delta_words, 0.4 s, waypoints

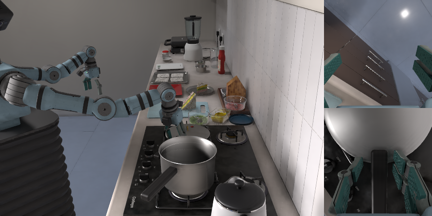R 31 637 1234, 14 96 23, 85 0 -53, 55. L -410 597 1747, 0 100 0, -66 0 75, 120. Camera 702, -2 38 93, 100 4 0

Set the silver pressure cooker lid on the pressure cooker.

R right 2 near 1 tipaway 0 close 48 L right 0
